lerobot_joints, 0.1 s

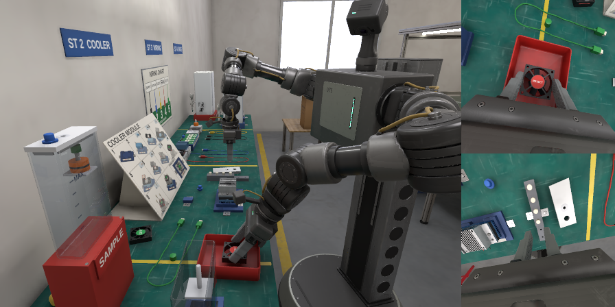R joints 111 26 -114 115 -69 11 13, 475 -189 109, 0 -1 -100, -26 -97 1, 24. L joints 96 51 -116 117 -42 -29 -53, 569 285 47, 54 -17 -82, -31 -95 0, 59. Torso joints 651. Base. Camera 701 826 506, -21 -91 -35, -97 22 -1
{"right_j1.pos": 110.8, "right_j2.pos": 26.0, "right_j3.pos": -114.1, "right_j4.pos": 115.4, "right_j5.pos": -69.4, "right_j6.pos": 10.6, "right_j7.pos": 12.5, "right_grip.pos": 22, "left_j1.pos": 96.3, "left_j2.pos": 51.4, "left_j3.pos": -115.9, "left_j4.pos": 116.6, "left_j5.pos": -42.2, "left_j6.pos": -29.2, "left_j7.pos": -53.0, "left_grip.pos": 53, "t1.pos": 651.5, "forward.pos": 0.0, "left.pos": 0.0, "turn_left.pos": 0.0}

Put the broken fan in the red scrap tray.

{"right_j1.pos": 110.8, "right_j2.pos": 26.1, "right_j3.pos": -114.1, "right_j4.pos": 115.4, "right_j5.pos": -69.3, "right_j6.pos": 10.6, "right_j7.pos": 12.5, "right_grip.pos": 22, "left_j1.pos": 93.1, "left_j2.pos": 51.7, "left_j3.pos": -116.0, "left_j4.pos": 115.2, "left_j5.pos": -38.6, "left_j6.pos": -30.2, "left_j7.pos": -56.6, "left_grip.pos": 45, "t1.pos": 651.6, "forward.pos": 0.0, "left.pos": 0.0, "turn_left.pos": 0.0}
